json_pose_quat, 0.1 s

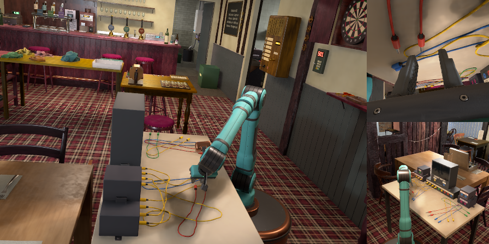R 539 369 71, -5 -62 -78, 100 -8 0, 31. Camera 1056 1527 767, -32 -89 -32, -95 30 12
{"arm": {"position": [0.539, 0.369, 0.071], "rotation": [0.224, 0.694, 0.641, -0.240], "gripper": 0.031}}

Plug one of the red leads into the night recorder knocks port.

{"arm": {"position": [0.529, 0.362, 0.070], "rotation": [0.215, 0.711, 0.622, -0.246]}}
